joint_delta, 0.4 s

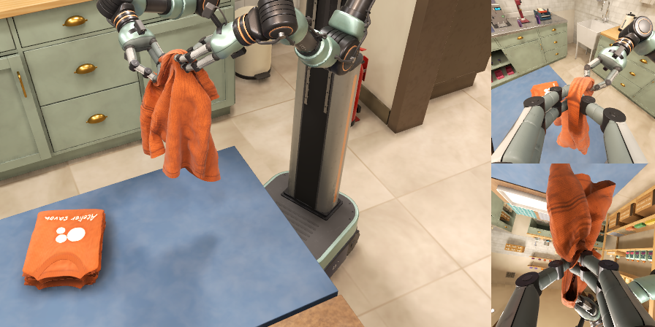R joints 23 5 91 65 -84 -164, 594 -64 415, 29 86 -41, -95 21 -22, 0, tips 0 -11 145, 12 1 146, -12 0 147. L joints 34 -3 100 47 -98 48, 604 44 509, 34 -76 -55, -91 -41 0, 0, tips 0 9 147, 12 -8 149, -12 -7 148. Torso joints 943. Base. Camera 1324 780 1162, -57 -45 -68, -63 78 1

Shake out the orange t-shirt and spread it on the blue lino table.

R498494485498506490500t500528484i500478487m500478486 L511494503486492511500t500467479i500528484m500525486 B500500500
